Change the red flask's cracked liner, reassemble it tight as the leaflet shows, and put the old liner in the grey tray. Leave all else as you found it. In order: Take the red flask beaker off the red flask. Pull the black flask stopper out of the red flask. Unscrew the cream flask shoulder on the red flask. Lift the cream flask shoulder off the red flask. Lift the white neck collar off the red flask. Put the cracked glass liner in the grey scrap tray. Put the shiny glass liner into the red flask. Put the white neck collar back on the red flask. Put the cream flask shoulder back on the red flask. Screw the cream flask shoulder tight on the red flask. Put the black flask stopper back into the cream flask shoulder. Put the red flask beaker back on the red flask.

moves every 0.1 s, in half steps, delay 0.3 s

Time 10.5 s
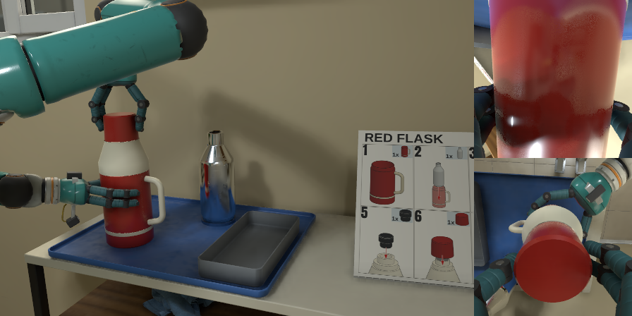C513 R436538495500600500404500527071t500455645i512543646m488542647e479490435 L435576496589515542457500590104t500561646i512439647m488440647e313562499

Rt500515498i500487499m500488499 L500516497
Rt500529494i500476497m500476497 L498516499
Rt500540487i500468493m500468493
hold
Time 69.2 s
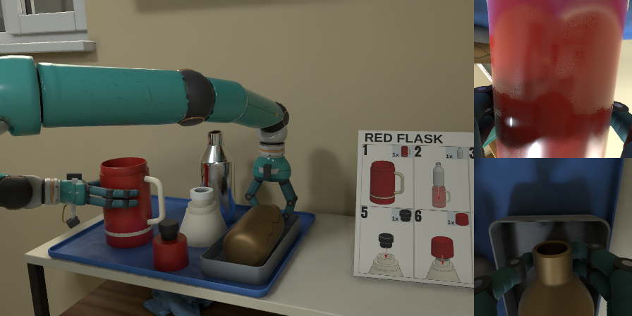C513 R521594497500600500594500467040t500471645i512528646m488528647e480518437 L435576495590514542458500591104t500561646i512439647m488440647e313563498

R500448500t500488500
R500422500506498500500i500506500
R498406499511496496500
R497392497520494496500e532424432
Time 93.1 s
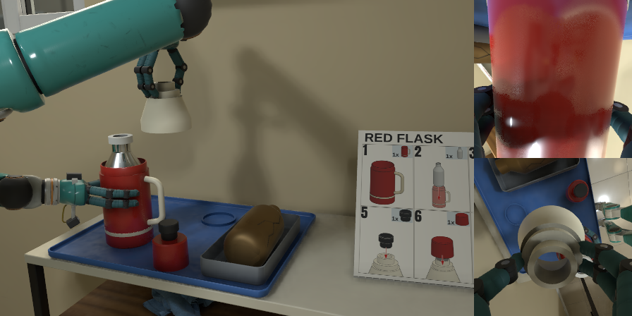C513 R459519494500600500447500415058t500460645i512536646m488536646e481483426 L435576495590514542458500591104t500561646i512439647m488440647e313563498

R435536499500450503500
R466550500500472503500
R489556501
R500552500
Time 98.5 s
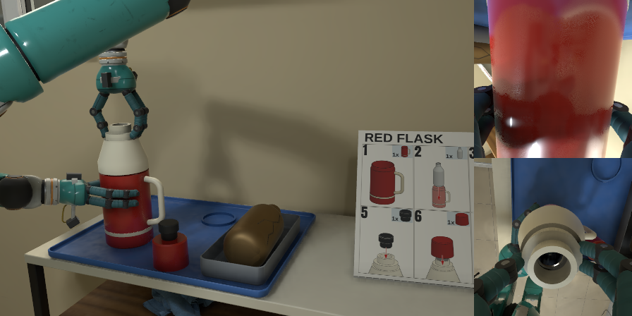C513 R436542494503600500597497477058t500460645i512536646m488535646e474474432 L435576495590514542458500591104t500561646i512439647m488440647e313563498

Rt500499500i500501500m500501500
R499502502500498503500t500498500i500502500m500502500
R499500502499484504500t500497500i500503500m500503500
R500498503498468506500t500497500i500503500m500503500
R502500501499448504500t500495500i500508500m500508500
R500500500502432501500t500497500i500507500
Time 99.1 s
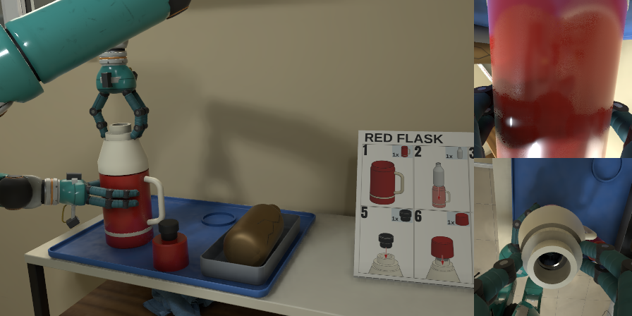C513 R436542494502600500597498477063t500458645i512538646m488538646e474475432 L435576495590514542458500591104t500561646i512439647m488440647e313563498

R500500500502416501500i500504500m500505500e504508501
R500500500500406500500m500501500
R502502501500400500500
R502500501502398501500
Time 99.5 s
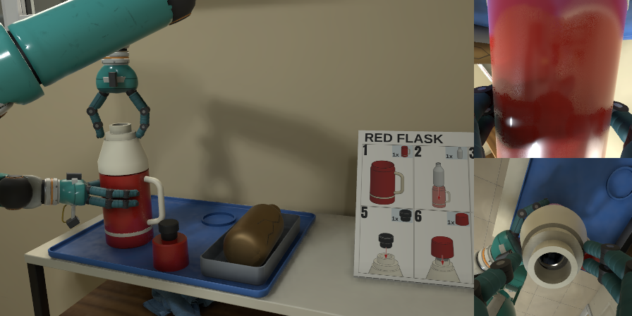C513 R436542495500600500598500521075t500454645i512545646m488545646e476477432 L435576495590514542458500591104t500561646i512439647m488440647e313563498

R502502501502398501500e504510501
R500502500500398500500
R500500500500398500500
R500500500502400501500
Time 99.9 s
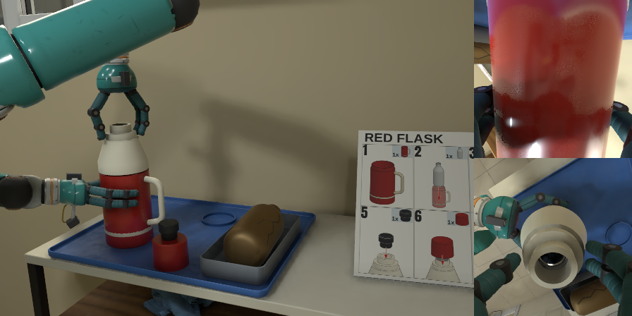C513 R436542495500600500558500581075t500454645i512545646m488545646e477480433 L435576495590514542458500591104t500561646i512439647m488440647e313563498

R500502500502398501500e503510500
R500502500503398500500
R500500500503398500500
R500502500500398500500
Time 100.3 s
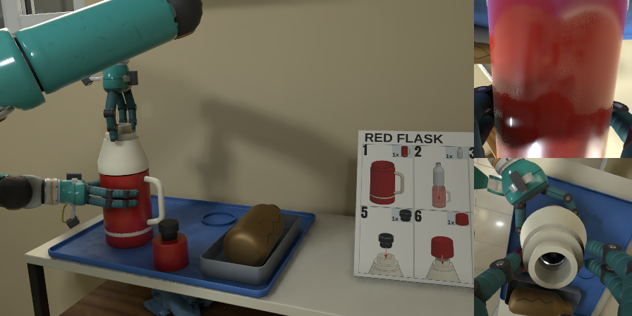C513 R436542495500600500487500599075t500454645i512545646m488545646e478483433 L435576495590514542458500591104t500561646i512439647m488440647e313563498

R502500501500398500500e502508504
R500502500500398500500
R500500500502398501500
R500500500502398501500e502510501
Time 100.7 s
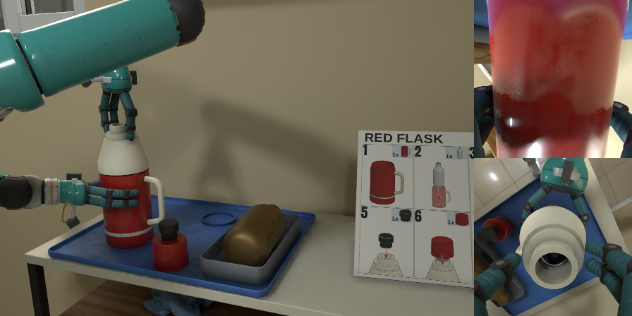C513 R436542495500600500423500563075t500454645i512545646m488545646e478486434 L435576495590514542458500591104t500561646i512439647m488440647e313563498

R502500501501400498500
R500500500501400498500
R500502500502398501500
R500502500502400501500e502508501
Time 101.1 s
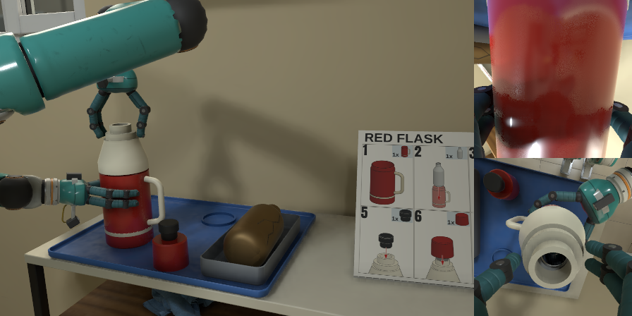C513 R436542495500600500400500493075t500454645i512545646m488545646e479488434 L435576495590514542458500591104t500561646i512439647m488440647e313563498

R502502501500408500500
R500500500500422500500
R500500500500440500500
R500500500503458500500
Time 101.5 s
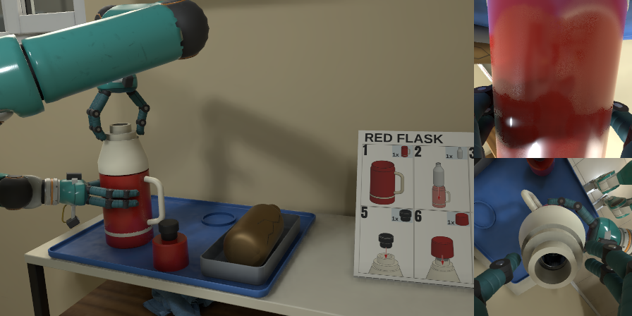C513 R436542495500600500431500428075t500454645i512545646m488545646e479490435 L435576495590514542458500591104t500561646i512439647m488440647e313563498

R502500501500478500500
R502500501500492500500
hold
hold
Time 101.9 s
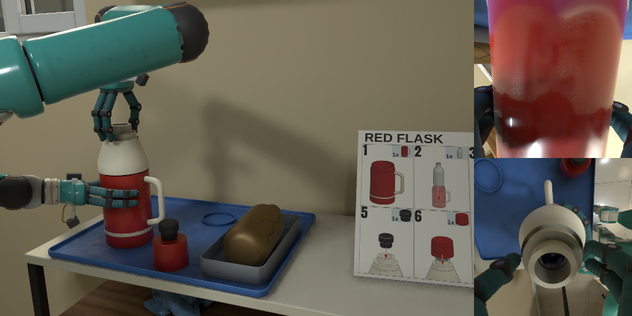C513 R436542495500600501465500406075t500454645i512545646m488545646e480492435 L435576495590514542458500591104t500561646i512439647m488440647e313563498

R500498500t500505500i500496500m500495500
Ri500495500
R500500500t500505500i500495500m500495500
Rt500505500i500495500m500495500
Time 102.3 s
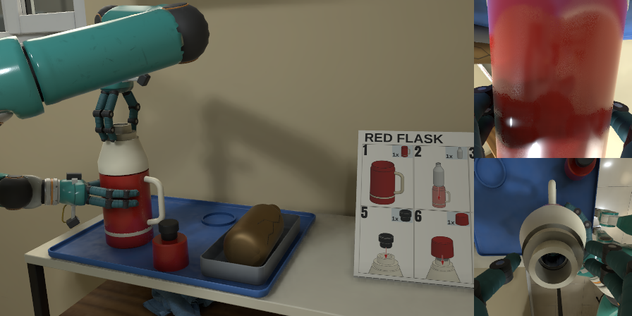C513 R436542495500600500466500406074t500454645i512545646m488545646e480492435 L435576495590514542458500591104t500561646i512439647m488440647e313563498

Rt500505500i500495500m500495500
R500502500t500499500i500495500m500495500
Rt500501500i500499500m500499500
Rt500516498i500489499m500489499
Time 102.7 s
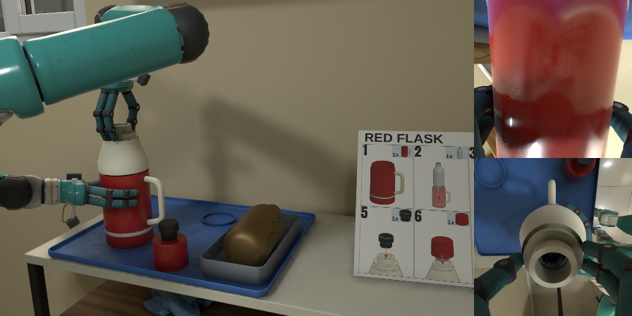C513 R436542495500600500466500406063t500458645i512539647m488538646e480492435 L435576495590514542458500591104t500561646i512439647m488440647e313563498

Rt500532492i500478496m500479496
R502502501500504500500t500541486i500470492m500470492
R500502500500516500500i500470492
R501500498500534500500t500540485i500468491m500468491e500490497
R501500498500556500500
R500502500498574499500
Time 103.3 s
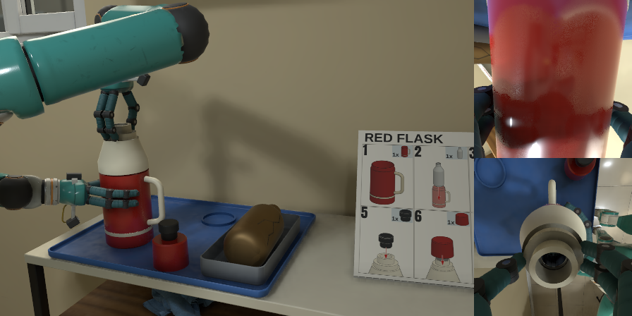C513 R436542495500600500465500406059t500462645i512538646m488537646e480492435 L435576495590514542458500591104t500561646i512439647m488440647e313563498

R500502500497590500500
R500502500500602500500e498486496
R500502500500608500500
R498502499498608499500
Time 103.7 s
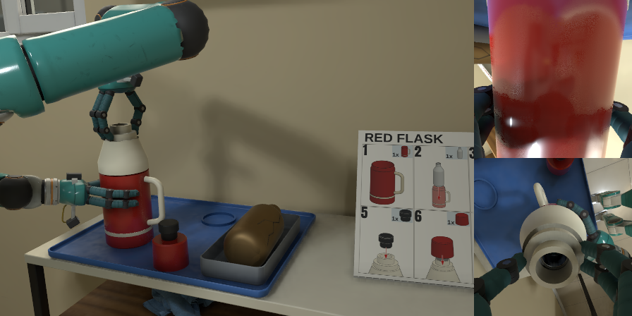C513 R436542495500600500427500432058t500462645i512538646m488537646e479490435 L435576495590514542458500591104t500561646i512439647m488440647e313563498

R500502500497610500500
R500502500499610502500e497484497
R500502500500608500500
R499502502498608499500
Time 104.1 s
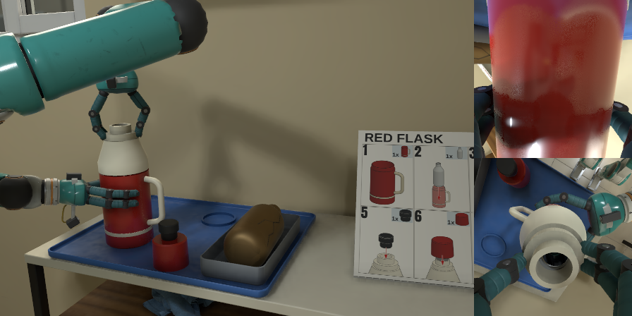C513 R436542495500600501400500494058t500462645i512538646m488537646e479488434 L435576495590514542458500591104t500561646i512439647m488440647e313563498

R499502502497610500500
R499502502497610500500e494484498
R500502500498610499500
R500502500498610499500
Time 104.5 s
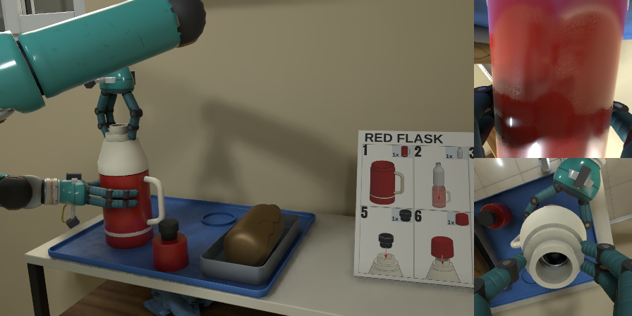C513 R436542495500600500434500575058t500462645i512538646m488537646e478485434 L435576495590514542458500591104t500561646i512439647m488440647e313563498

R500502500498608499500
R500502503497608500500e493482499
R500502503497608500500
R502502501497610500500
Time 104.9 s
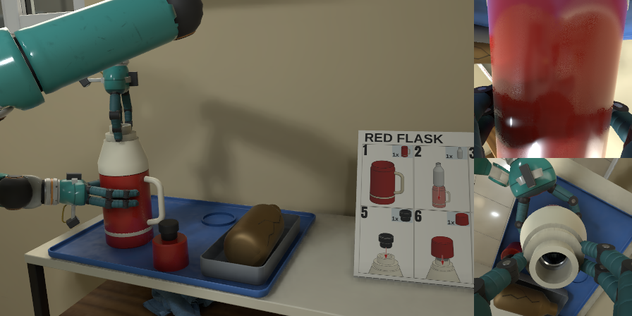C513 R436542495501600500499500600058t500462645i512538646m488537646e477482433 L435576495590514542458500591104t500561646i512439647m488440647e313563498

R500502500499610502500
R502502501499608502500
R502502501497598500500e493486499
R502502501497584500500
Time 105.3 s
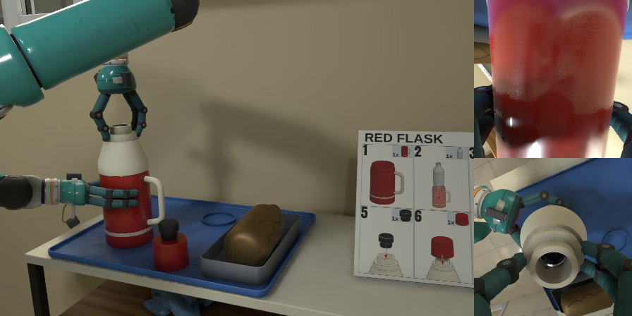C513 R436542495501600500578499563058t500462645i512538646m488537646e476479433 L435576495590514542458500591104t500561646i512439647m488440647e313563498

R500502500499564502500
R500502500500548503500
R502502501500536503500
R503502500499526502500
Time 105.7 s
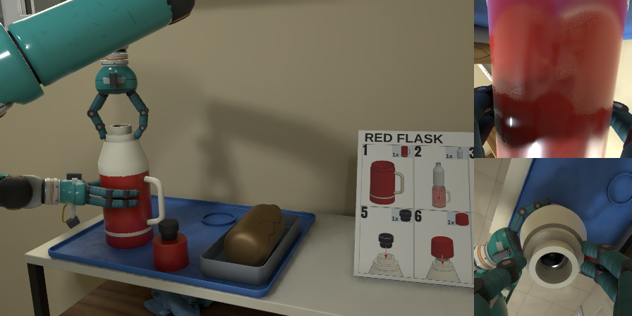C513 R436542495501600500600499501058t500462645i512538646m488537646e475476432 L435576495590514542458500591104t500561646i512439647m488440647e313562498

R502502501499516502500
R502502501
hold
hold
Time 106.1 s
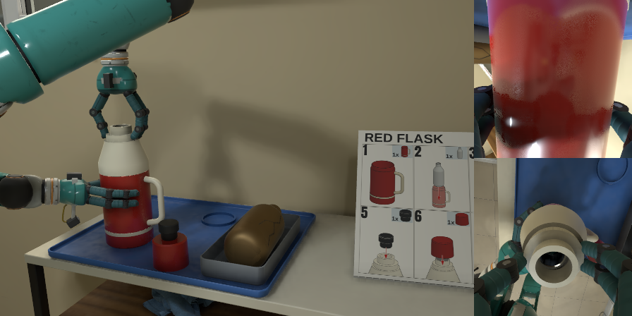C513 R436542494501600499598499479058t500462645i512538646m488537646e475476432 L435576496590514541459500591104t500561646i512439647m488441647e313562498

R502500501t500521495i500483497m500483497
Rt500500499i500499500m500500501
Rt500499500i500501500m500501500
R502498501t500498500i500503500m500503500
Rt500498500i500504500m500503499
R502496501t500493500i500508500m500508500
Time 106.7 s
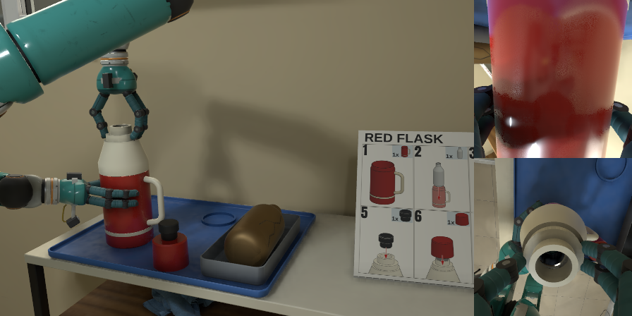C513 R436542495500600499598499478062t500460645i512539646m488538647e475476432 L435576496590514540459500591104t500561646i512439647m488441647e313562498

R502474501t500491500m500508500
R501450498500498500500
R504440493500490500500t500497501
R510446488500478500500e501480480
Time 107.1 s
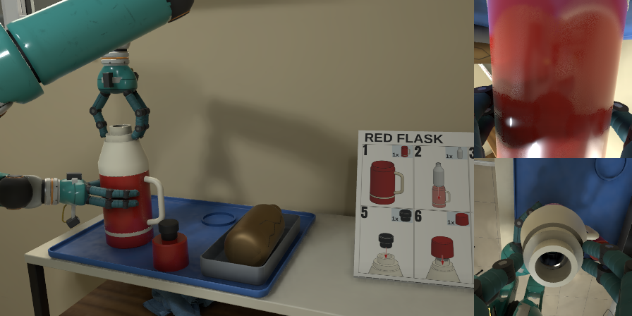C513 R436541495500600499597500477072t500455645i512545646m488544646e475475432 L435576495590514541458500591104t500561646i512439647m488440647e313562498

R518466482500468500500e505486478
R524488476500460500500
R532498466500444500500
R539504457500428500500
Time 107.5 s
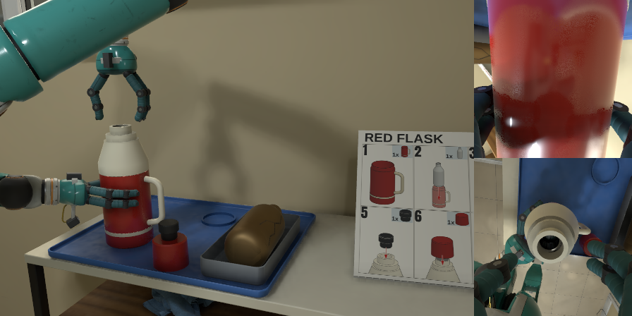C513 R438530493500600500599500487081t500450646i512547646m488548646e475471428 L435576495590514542458500591104t500561646i512439647m488441647e313563498

R547504451500414500500
R553504445502406501500e534518437
R554506444500404500500e529514433
R551510444500402500500
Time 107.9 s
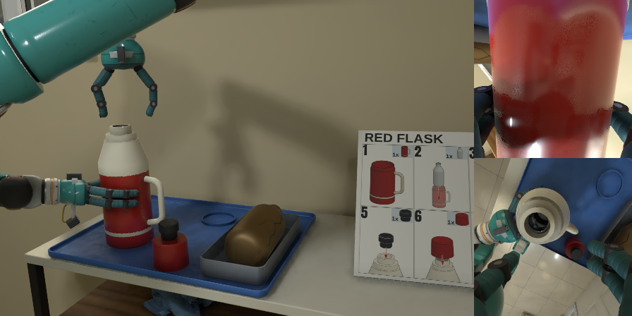C513 R445529485500600500595500532080t500450646i512548646m488548646e481475419 L435576495590514542458500591104t500561646i512439647m488440647e313563498

R549520447500402500500
R547536451500402500500
R542558457500404500500
R533578465500410500500
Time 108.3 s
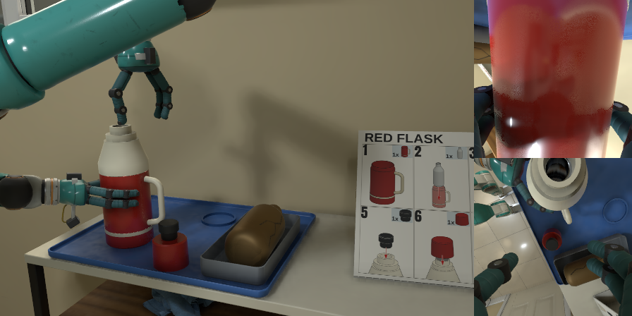C513 R456531473500600500550500587081t500450646i512548646m488548646e487479404 L435576495590514542458500591104t500561646i512439647m488440647e313563498

R522596477500426500500e511526472
R513604488500440500500e508520488
R508606494500448500500
R504602495500456500500
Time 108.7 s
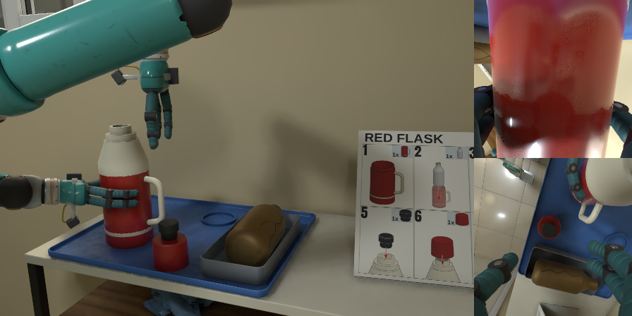C513 R464545464500600500485500599081t500450646i512548646m488548646e491485394 L435576495590514542458500591104t500561646i512439647m488441647e313563498

R503580497502468501500
R501554498503478500500
R500526500501488498500
R500508500
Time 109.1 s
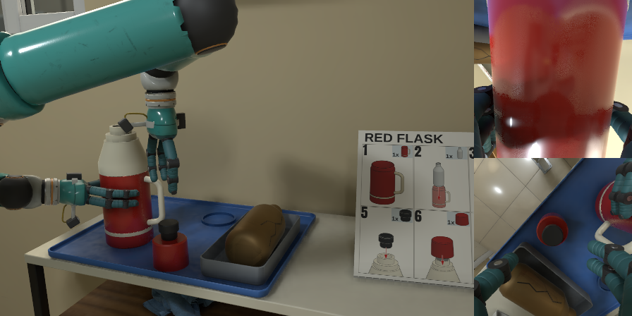C513 R466567462500600499451501587081t500450646i512548646m488548646e492491396 L435576495590514542458500591104t500561646i512439647m488440647e313563498

hold
hold
R500512500t500506500i500494500m500495500
R500522500
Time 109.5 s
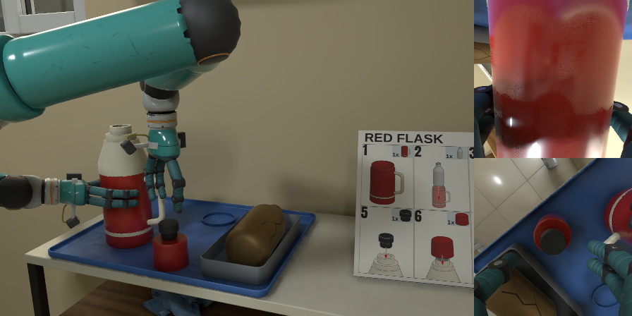C513 R466572462501600500444500583081t500450646i512548646m488548646e492492396 L435576495590514542458500591104t500561646i512439647m488440647e313563498

R500528500m500495500
R502526501i500495500m500495500
R500524500t500502500i500495500m500495500
R500522500t500504500i500495500m500495500
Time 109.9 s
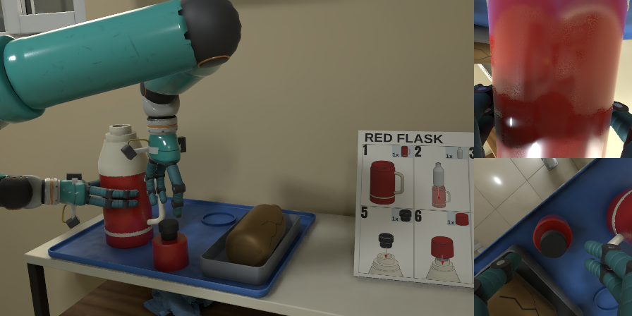C513 R466575462501600500444500583072t500455646i512543646m488544646e493493397 L435576495590514542458500591104t500561646i512439647m488440647e313563498

R500520500t500504500i500495500m500495500
R500520500t500505500i500495500m500495500
R502518501t500505500i500495500m500495500
R502516501t500505500i500495500m500495500
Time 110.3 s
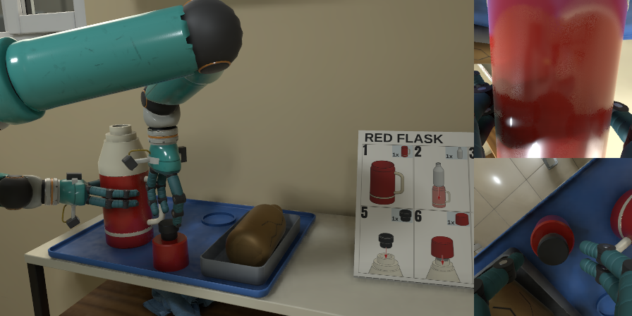C513 R466580462501600500444500583063t500458646i512538646m488539646e493495398 L435576495590514542458500591104t500561646i512439647m488440647e313563498

R500510500t500505500i500495500m500495500
Rt500505500i500495500m500495500
Rt500505500i500495500m500495500
Rt500505500i500495500m500495500
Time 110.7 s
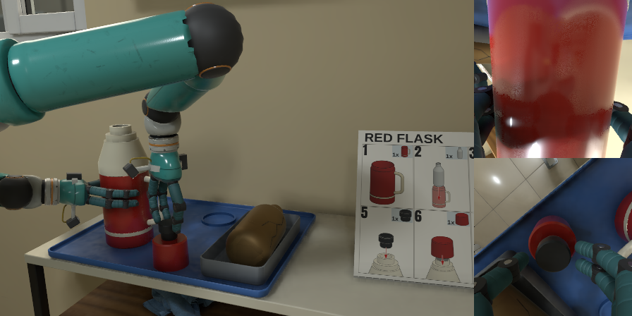C513 R466583462501600500444500583052t500464646i512532646m488533647e493496399 L435576495590514542458500591104t500561646i512439647m488440647e313563498

Rt500506500i500495500m500495500
Rt500506500i500495500m500495500
Rt500506500i500495500m500495500
Rt500500499i500501500m500499500
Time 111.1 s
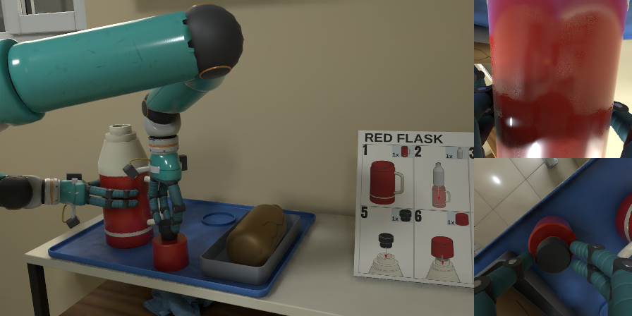C513 R466584462501600500444500583039t500470646i512526646m488527647e493497399 L435576495590514542458500591104t500561646i512439647m488440647e313563498

Rt500515495i500490497m500490497
Rt500529488i500479493m500479493
Rt500538481i500470488m500471488
Rt500536482
Ri500470488m500470488
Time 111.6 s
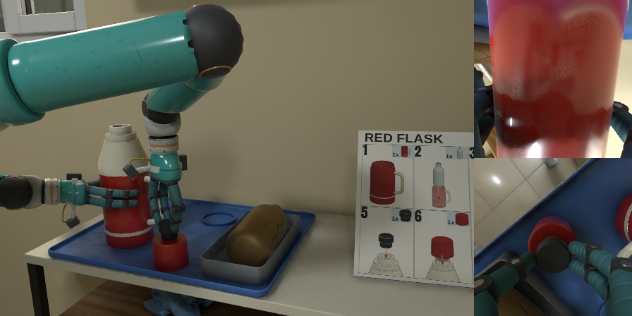C513 R466583462501600500444500583034t500474645i512525646m488525646e493496399 L435576495590514542458500591104t500561646i512439647m488440647e313563498

hold
hold
R500482500
R500460500
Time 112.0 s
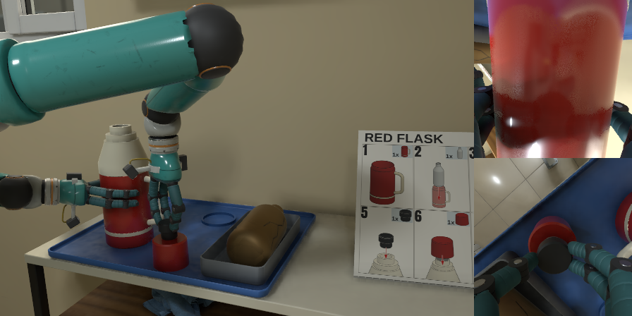C513 R466584462501600500444500583032t500475645i512524646m488524646e493496399 L435576495590514542458500591104t500561646i512439647m488440647e313563498

R500436500500498500500
R500418500500494500500e494466479
R499404502500492500500e493466481
R497400503499492502500e493468483
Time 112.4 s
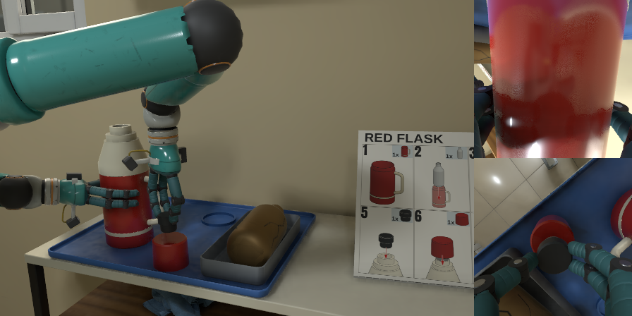C513 R466576462501600500444500583032t500475645i512524646m488524646e493494397 L435576495590514542458500591104t500561646i512439647m488440647e313563498

R497398503499492502500
R499398504500490500500
R496398505498490499500
R493402508498490499500
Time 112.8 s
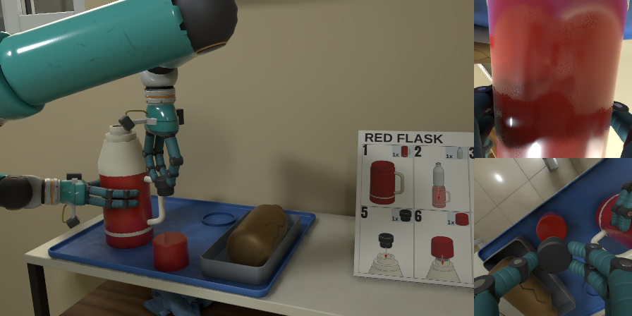C513 R465554463500600501439500579032t500475645i512524646m488524646e491487393 L435576495590514542458500591104t500561646i512439647m488441647e313563498

R482408521500488500500
R469418536499486502500
R451440553497484500500e480472575
R440462567500482500500e475474584
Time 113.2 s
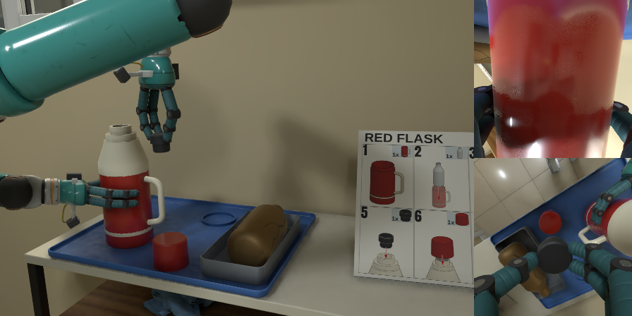C513 R463533465501600501433500574032t500475645i512524646m488524646e489482396 L435576495590514542458500591104t500561646i512439647m488441647e313563498

R434484573500482500500e471482589
R433500574500482500500
R434506573500484500500
R438506568502484501500
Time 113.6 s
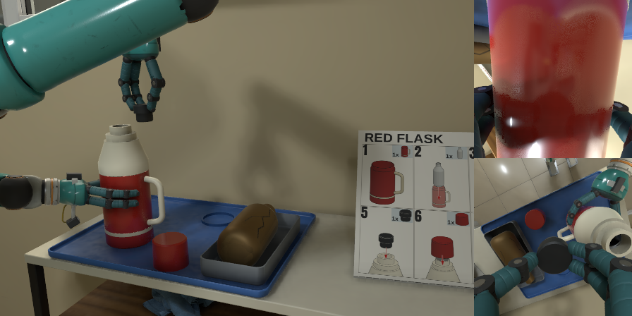C513 R451524478500600500424500565032t500475645i512524646m488524646e484477413 L435576495590514542458500591104t500561646i512439647m488440647e313563498

R451506553503488500500
R467504535501492498500
R484502515
R496502505
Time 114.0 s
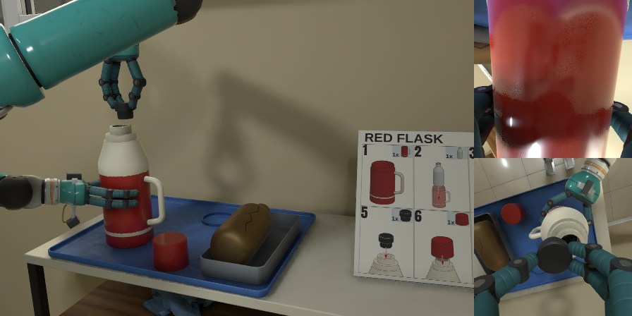C513 R440525491500600500417500556032t500475645i512524646m488524646e479477427 L435576495590514542458500591104t500561646i512439647m488440647e313563498

R502500501502500501500
hold
R500500500
hold
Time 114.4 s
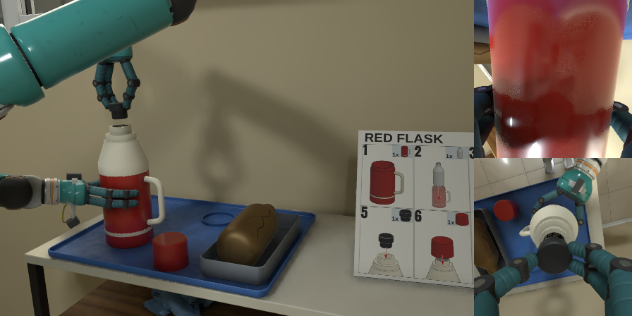C513 R437525495501600500416501554032t500475645i512524646m488524646e475477433 L435576495590514542458500591104t500561646i512439647m488441647e313563498

hold
hold
R500512500502500501500
R500522500503500503500
